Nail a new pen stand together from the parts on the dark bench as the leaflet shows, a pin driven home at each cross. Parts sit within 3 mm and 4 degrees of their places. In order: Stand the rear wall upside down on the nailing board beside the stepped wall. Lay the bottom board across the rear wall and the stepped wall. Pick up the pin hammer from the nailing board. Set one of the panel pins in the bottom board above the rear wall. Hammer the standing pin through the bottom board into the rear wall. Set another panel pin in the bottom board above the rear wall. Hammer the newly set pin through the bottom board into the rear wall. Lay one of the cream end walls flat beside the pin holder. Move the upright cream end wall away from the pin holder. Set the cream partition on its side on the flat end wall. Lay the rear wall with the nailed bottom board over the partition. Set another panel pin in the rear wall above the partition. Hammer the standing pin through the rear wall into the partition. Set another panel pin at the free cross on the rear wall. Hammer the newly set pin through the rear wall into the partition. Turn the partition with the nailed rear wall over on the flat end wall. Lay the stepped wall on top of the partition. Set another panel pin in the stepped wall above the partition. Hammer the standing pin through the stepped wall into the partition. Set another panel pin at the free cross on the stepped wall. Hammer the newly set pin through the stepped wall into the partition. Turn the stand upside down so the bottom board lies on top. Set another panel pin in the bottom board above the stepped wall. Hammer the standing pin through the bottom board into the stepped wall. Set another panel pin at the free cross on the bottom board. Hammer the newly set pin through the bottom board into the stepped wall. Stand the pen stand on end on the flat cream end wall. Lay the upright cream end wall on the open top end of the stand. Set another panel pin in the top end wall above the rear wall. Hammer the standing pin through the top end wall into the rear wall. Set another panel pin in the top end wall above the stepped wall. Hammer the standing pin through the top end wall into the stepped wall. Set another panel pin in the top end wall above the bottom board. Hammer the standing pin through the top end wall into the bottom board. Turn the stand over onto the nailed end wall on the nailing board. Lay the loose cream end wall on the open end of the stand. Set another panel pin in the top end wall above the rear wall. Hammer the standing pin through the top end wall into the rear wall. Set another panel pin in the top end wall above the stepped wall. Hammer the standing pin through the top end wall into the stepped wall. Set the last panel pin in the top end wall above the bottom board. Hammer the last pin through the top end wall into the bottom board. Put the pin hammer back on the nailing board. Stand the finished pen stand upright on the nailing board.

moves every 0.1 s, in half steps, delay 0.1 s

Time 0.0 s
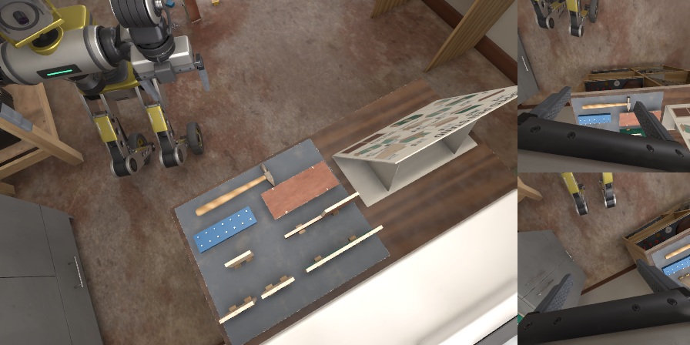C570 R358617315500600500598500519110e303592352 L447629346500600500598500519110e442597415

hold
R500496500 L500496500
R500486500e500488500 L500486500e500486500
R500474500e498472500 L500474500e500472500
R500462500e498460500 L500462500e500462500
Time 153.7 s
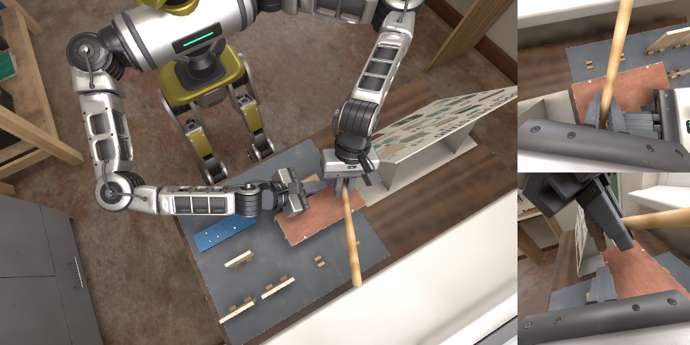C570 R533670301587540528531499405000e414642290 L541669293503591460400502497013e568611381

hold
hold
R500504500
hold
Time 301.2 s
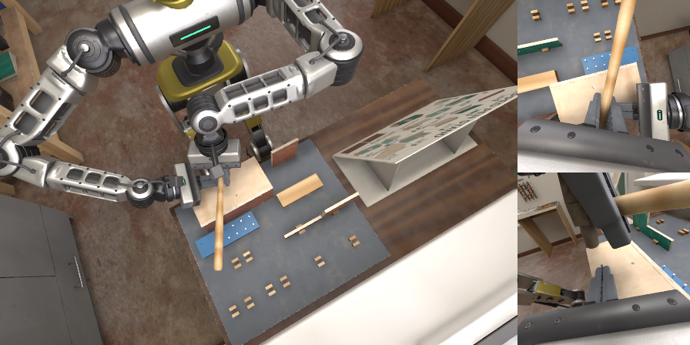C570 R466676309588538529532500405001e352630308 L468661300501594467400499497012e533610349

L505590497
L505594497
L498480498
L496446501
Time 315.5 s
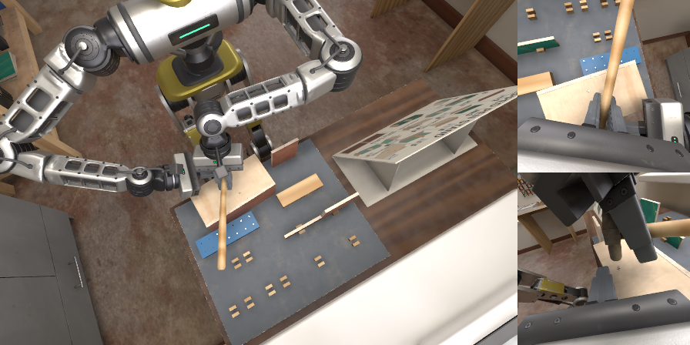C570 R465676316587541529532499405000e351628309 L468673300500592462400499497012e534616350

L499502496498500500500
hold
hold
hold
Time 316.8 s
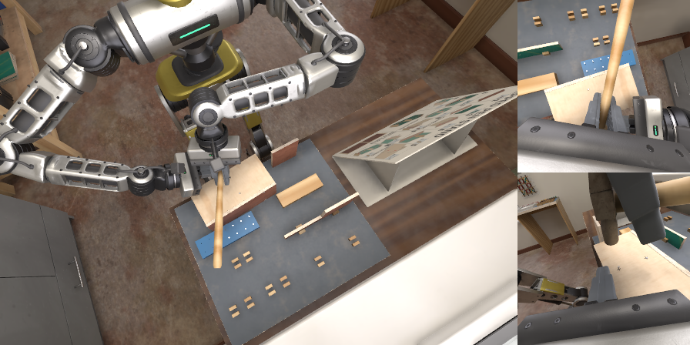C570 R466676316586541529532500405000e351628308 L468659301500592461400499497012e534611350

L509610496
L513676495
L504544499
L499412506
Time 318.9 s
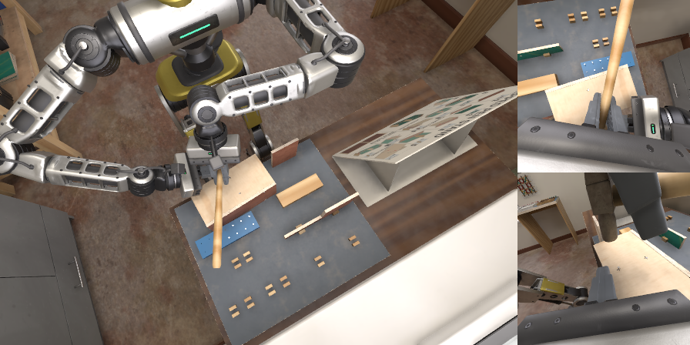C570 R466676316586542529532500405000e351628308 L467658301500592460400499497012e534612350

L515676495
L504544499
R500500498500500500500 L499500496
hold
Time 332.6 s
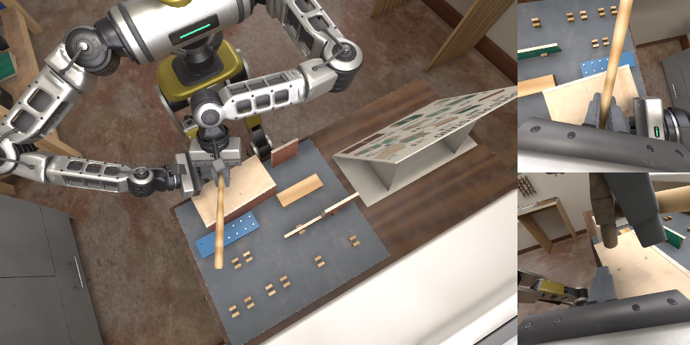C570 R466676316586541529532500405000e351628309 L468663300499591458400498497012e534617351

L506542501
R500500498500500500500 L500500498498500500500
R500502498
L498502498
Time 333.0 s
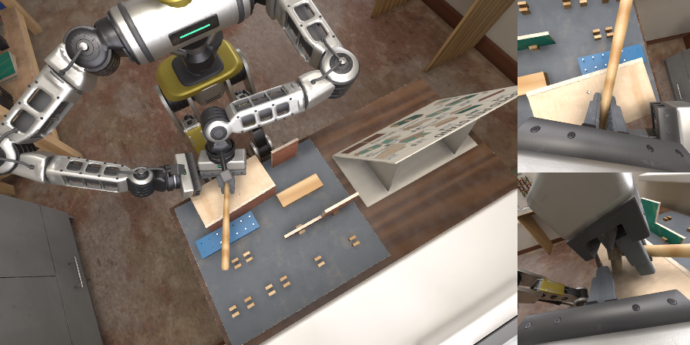C570 R466676316586541529532500405000e351629309 L469675299499591459400498497012e535624352

hold
hold
R500500500 L500484500
R500498500498500502500 L498466500498500498500
R500502500 L498444500
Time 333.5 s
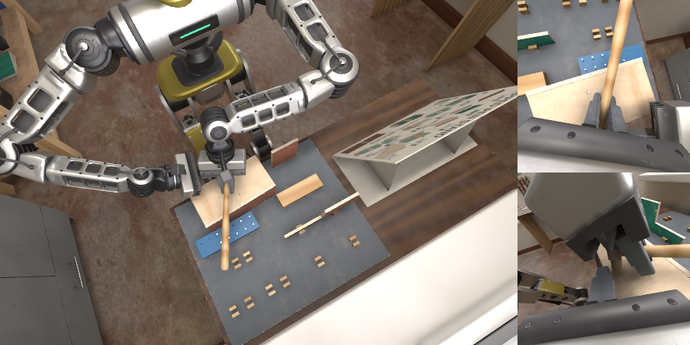C570 R466676316586541529532500405000e351628309 L468674299499591459400497497012e535624352

R500508500 L498436500498500498500
R500510500 L498442500
L498460500
L500480500
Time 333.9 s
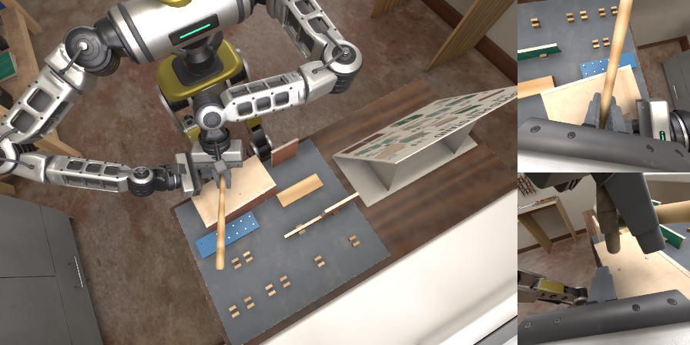C570 R466676316586542529532499405000e351628309 L468662299500590457400498497012e535618351

L502510498
L509604496
L515666495
L504540501
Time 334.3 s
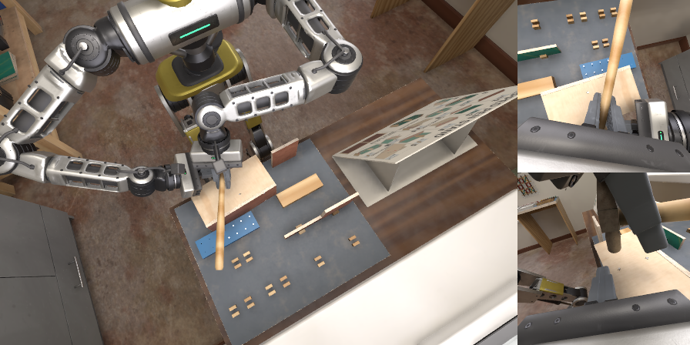C570 R466676316586541529532499405000e351628309 L468668299500590457400499497012e535621351

R500500498500500500500 L500500498498500500500
R500502498
hold
hold
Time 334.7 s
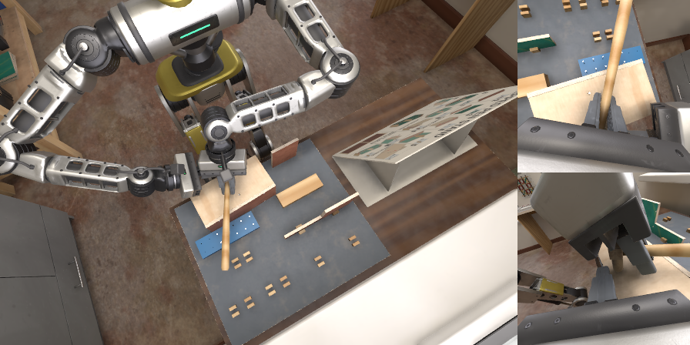C570 R466676316586541529532499405000e351629309 L469675299499590457400498498012e535624352

hold
R500500500500500502500 L498484500
R502498500501500504500 L498466500
R500504500 L498444500
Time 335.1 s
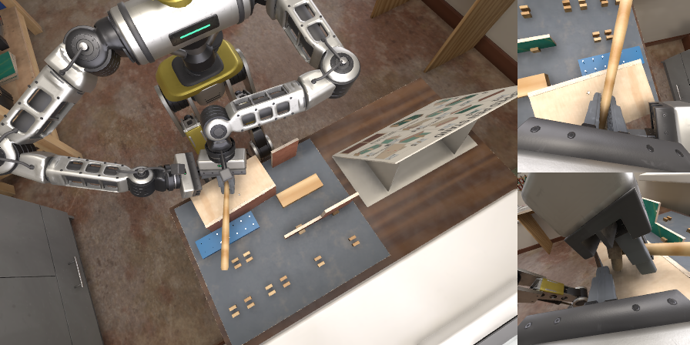C570 R466676316586542529532500405000e351628309 L469673299499590457400498497012e535624352

R500508500 L496436503500500498500
R500508500 L496442501
R500508498 L498460500
L500480500500498500500
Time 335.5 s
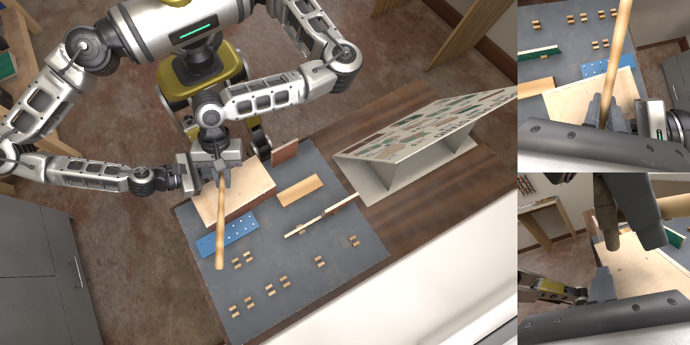C570 R466676316586542529532500405000e352628308 L468661299500590457400498497012e535618351

L502510500
L507604496
L513668495
L504542499
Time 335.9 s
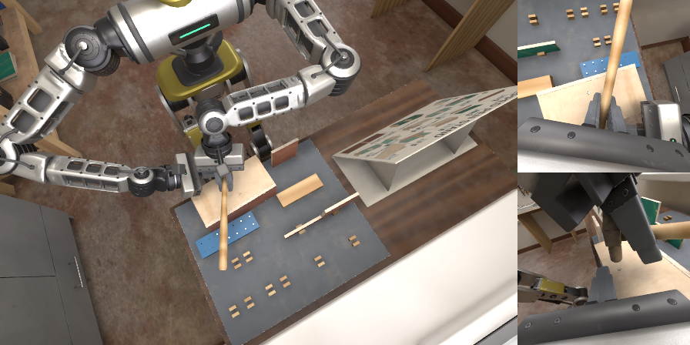C570 R466676316586542529532500405000e352628308 L469673299500590457400499497012e535621351

R500502498500500500500 L500500498498500500500
R500502498
L498502498
hold
hold
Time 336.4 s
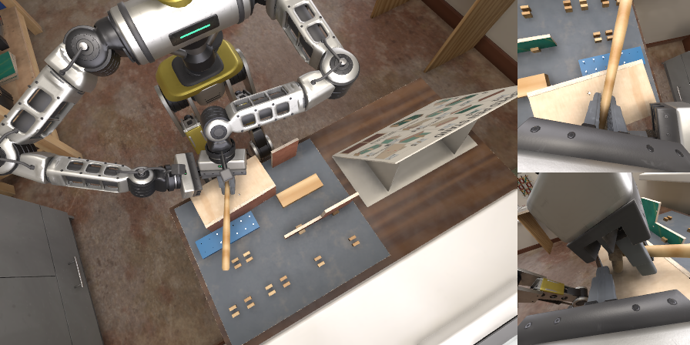C570 R466676316586542529532500405000e351628308 L469675299500590457400498497012e535625352

R500500500 L498484500
R500498498500502502500 L496466501
R500504498 L496444501
R500510500 L496436501
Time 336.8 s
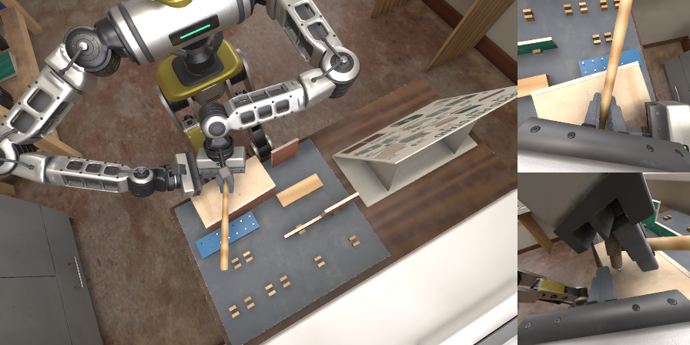C570 R466676315586542529532500405000e351628308 L469670299499590456400498497012e535623352

L496444501
L498460500
R498508498 L500478500500500498500
L502510500
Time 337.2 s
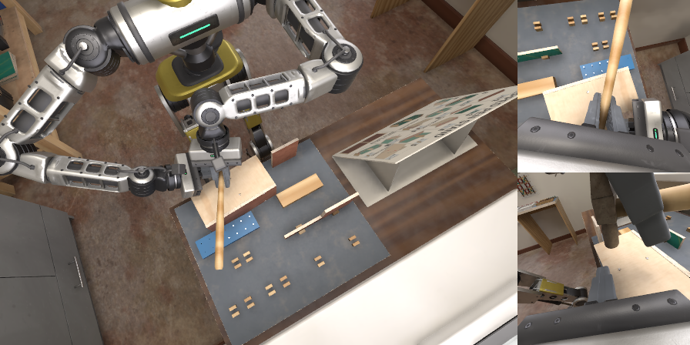C570 R466676316586542529532500405000e351628308 L468659299500590456400498497012e535618351

L509604496
L513666495
L504542499
L499416506
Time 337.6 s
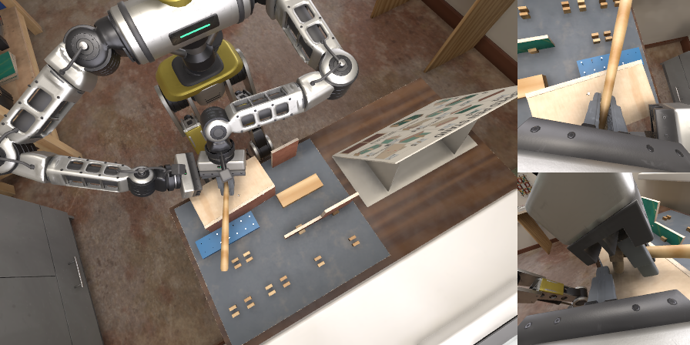C570 R466676316586542528531500405000e351628308 L469675299499590457400498497012e535626352

L498488492
L508608498
L504534501e505514505
R502502498500500500500 L500500498500500500500
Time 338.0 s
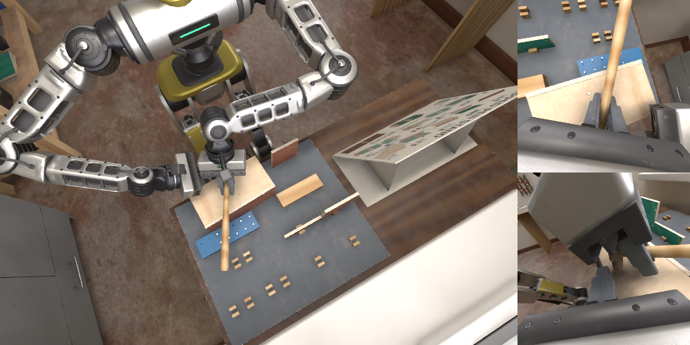C570 R466676316586542528531500405000e351628309 L469675299499590457400498497013e535626352

L493508487495502503500
R499504496
L502504498500500500500
hold
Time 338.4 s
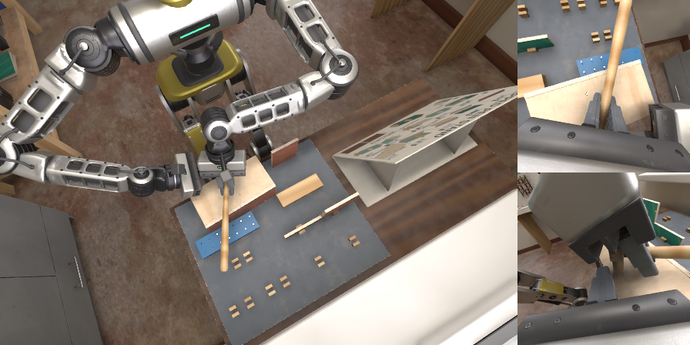C570 R466676316586542528532499405000e351629309 L468675298498590456400497498012e535626352

hold
R500502498500500502500 L502494500
R500498498 L502476500
R500502498500500502500 L500454502498500498500
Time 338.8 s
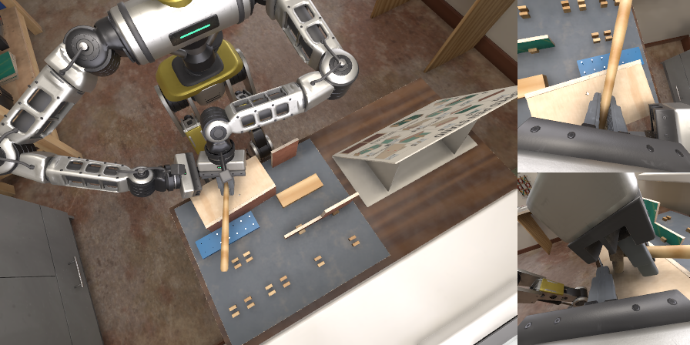C570 R466676315586542529532500405000e351628309 L469674298499590456400498497012e535625352

R500508498500500502500 L499436504
R500510500 L499438504
L498452502500498498500
L500474500
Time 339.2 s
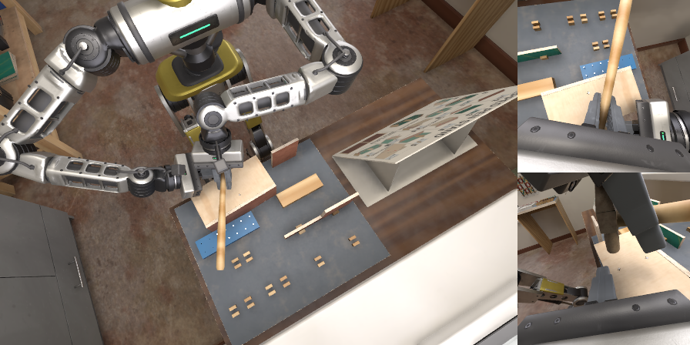C570 R466676315586542529532500405000e351628308 L468662299500590455400498497012e535619351

hold
L507564496
L515664495
L510608498
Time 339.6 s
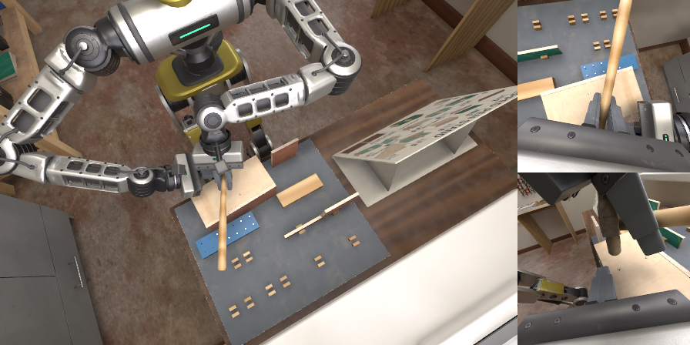C570 R466676315586542529532500405000e351629308 L469669298501589455400499496012e535620351

L493426504
R498502498500500500500 L497504495496500501500
R500502498
hold
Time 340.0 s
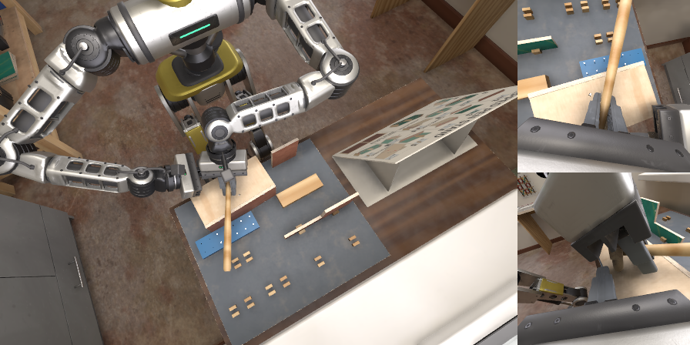C570 R466676315586542529532500405000e351629309 L470675298500589455400498496013e535626352

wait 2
L502500491
L503496485
L504496479498502500500
L504498481
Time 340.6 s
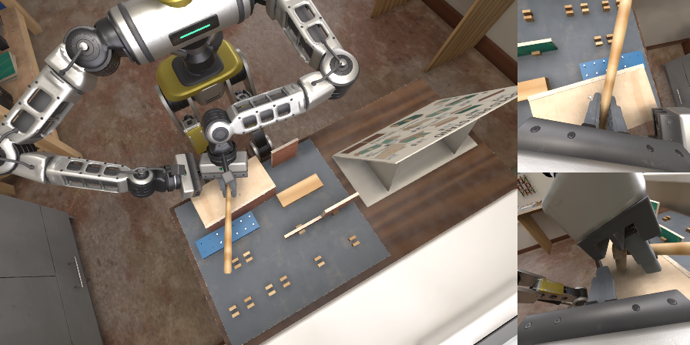C570 R466676315586542529532500405000e351629309 L470675296500589455400498496012e535626352

L504500489
L501502496
L500508500
L500516500
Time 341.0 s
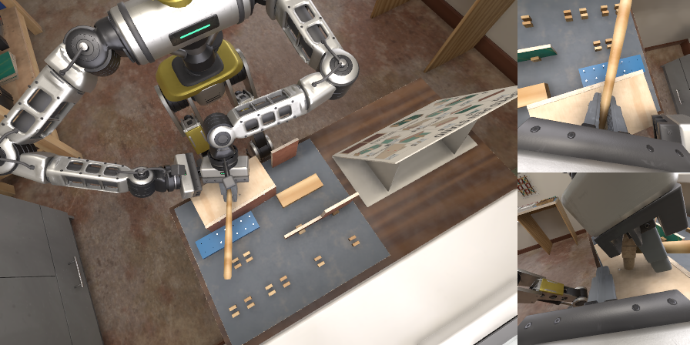C570 R466676315586542529532500405000e351629309 L471675294500589454400498497012e535625352

L500512500
L500512500
hold
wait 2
R500500500500500502500 L497494505
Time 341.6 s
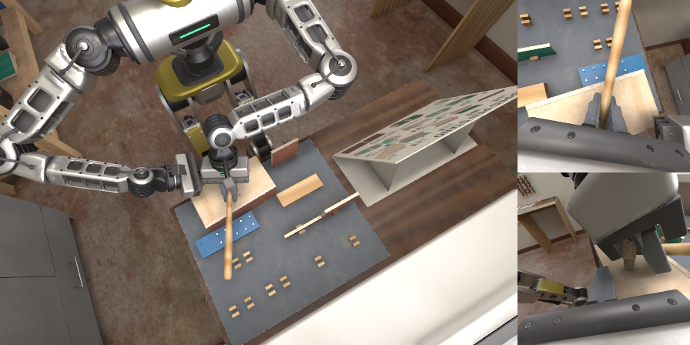C570 R466676315586542529532500405000e351629309 L471675294500589455400498497012e535626352

R500498500 L494474511
R500502500500500502500 L493444516
R500508500 L490430520
R500510500 L491438516
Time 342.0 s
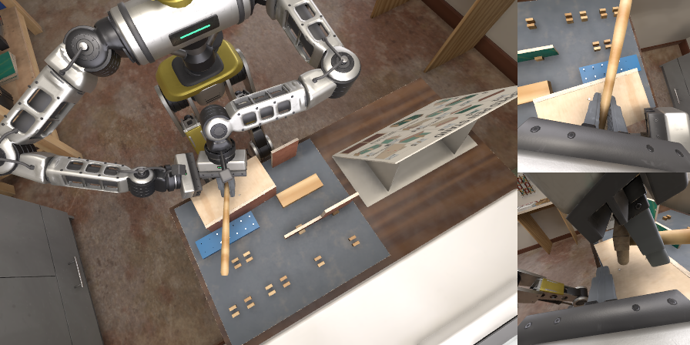C570 R466676315586542529532500405000e351628308 L470668296499589454400498497012e535623352

L492456512
L497478505
L500510500
L509602494
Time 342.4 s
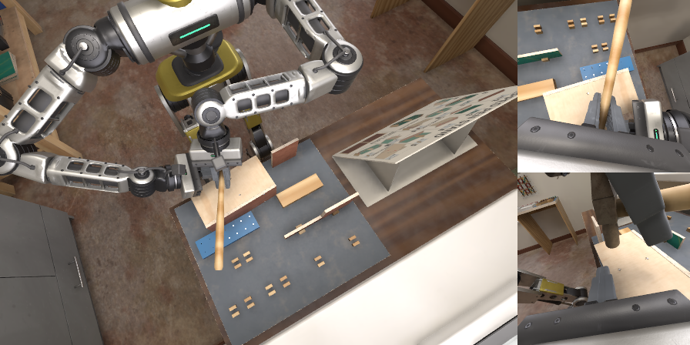C570 R466676315586542529532500405000e352629308 L468660298500589454400498497012e535619351

L513664495
L504540501
L497410505
hold
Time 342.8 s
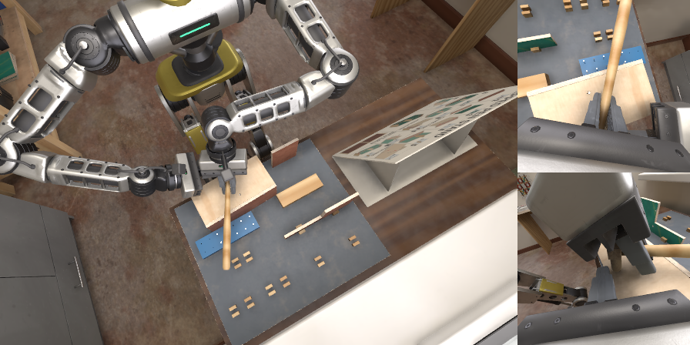C570 R466676316586542529532500405000e352629308 L469672298499589455400498497013e535626352

L496492499
L503556495
L503564493
L502550498
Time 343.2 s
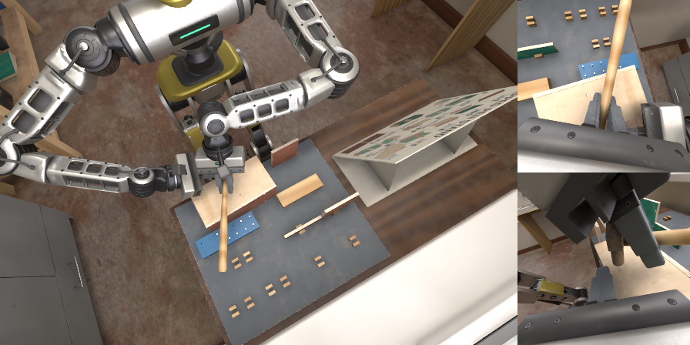C570 R466676315586542529532500405000e352629308 L469671298500589454400498497013e535624352

L502530500
L502516500e500500500
hold
hold
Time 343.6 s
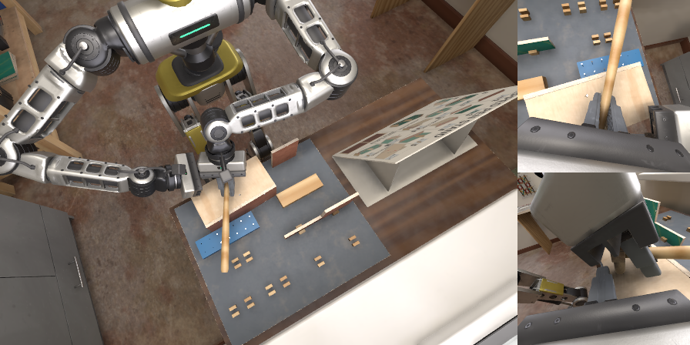C570 R466676316586542529532500405000e352629308 L469675297499589455400498497012e535626352

hold
hold
L502496500
L500476502
L499446504
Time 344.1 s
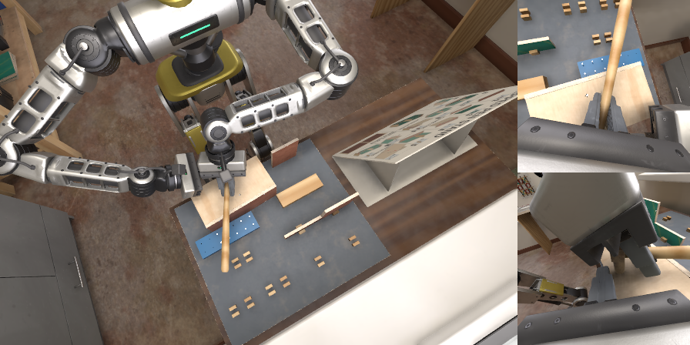C570 R466676315586542529532500405000e352629308 L469674297500589455400498497012e535626352

L499430506
L501438504
L500458502
L500478500
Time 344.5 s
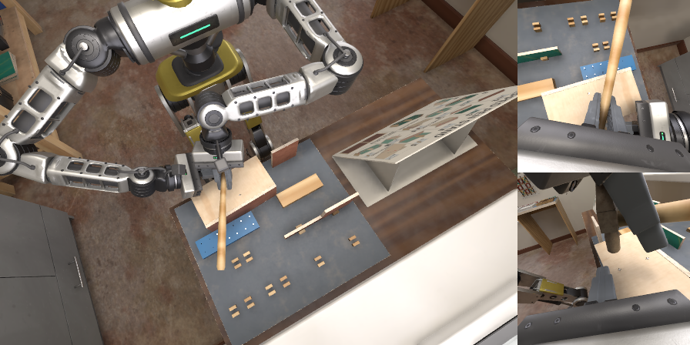C570 R466676315586542529532500405000e352629308 L469662299500589454400498497012e535620351

L500508500
L507602496
L513666495
L504542499
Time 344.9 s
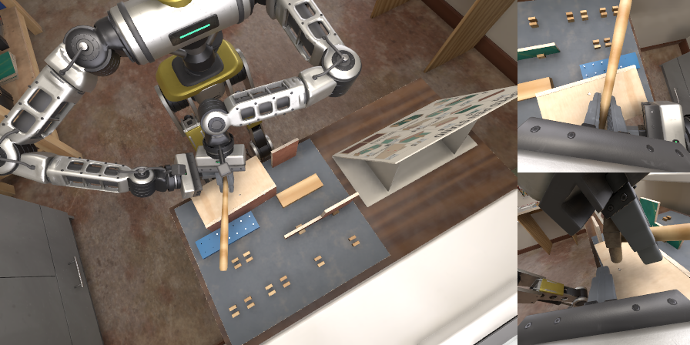C570 R466676315586542529532500405000e352629308 L470674298500589455400498497013e536623352

R500502498500500500500 L499500496
hold
hold
hold
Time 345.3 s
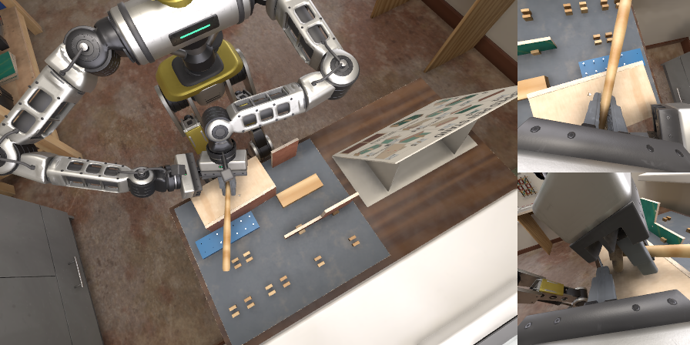C570 R466676315586541529532500405000e351629309 L470675298500589455400498497013e536626353

hold
L500510498
L502520498
L504528497
L504536497498500500500
L504536497
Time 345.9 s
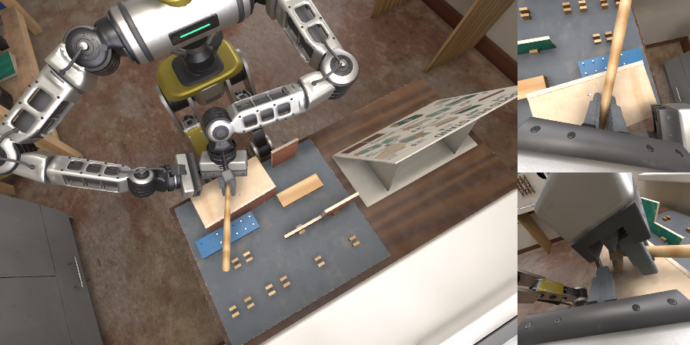C570 R466676315586542528532500405000e351629308 L469675298499589455400497498013e536627353

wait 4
L505540497
L505544497
hold
hold
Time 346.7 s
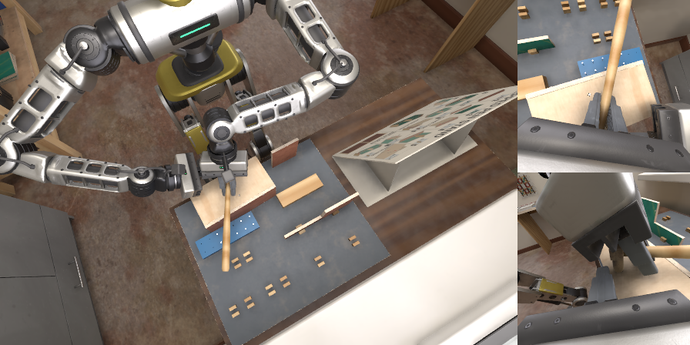C570 R466676315586542528531499405000e352629308 L469675298498590456400497498013e536627353

L505544497
hold
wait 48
L506532499
L504522499
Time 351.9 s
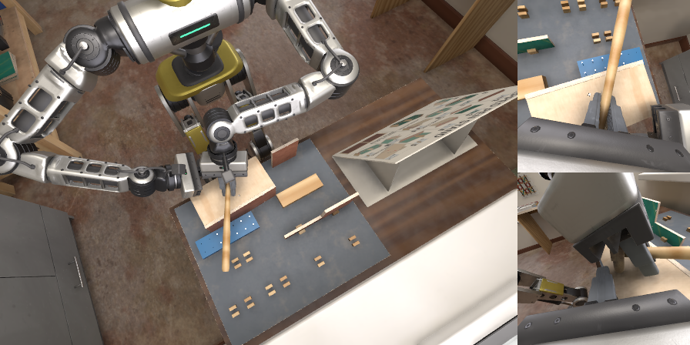C570 R466676316586542529532500405000e352629308 L469675298498590455400497498013e536627353

L502514500
L502510500
L500508500
hold
